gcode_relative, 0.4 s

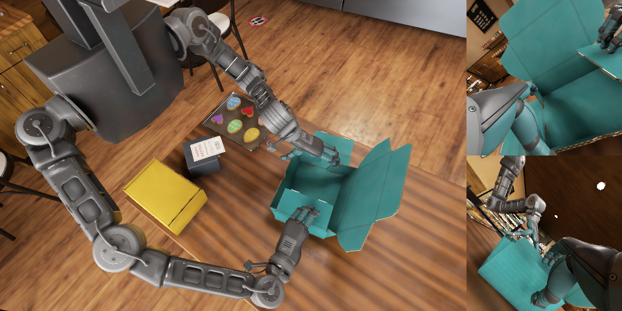R 602 33 76, 9 76 -64, -22 64 73, 63, tips 15 7 125, 21 84 125, 4 86 125, -13 87 122. L 504 220 59, 2 1 -100, -92 -39 -2, 96, tips 16 36 106, 20 -132 105, 5 -130 108, -13 -131 104. Base. Camera 698 -239 839, -45 36 -82, 77 63 -14

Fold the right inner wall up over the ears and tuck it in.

T1 G91 G1 X0.0 Y0.0 Z0.0 A0.0 B0.0 C0.0 S61.6
T1 M100 (index) -0.2 0.9 0.2
T2 G91 G1 X-3.2 Y13.2 Z11.5 A0.3 B0.0 C-9.8 S96.0
T2 M100 (index) 0.3 1.8 0.7
T2 M100 (middle) -1.0 -1.0 0.1
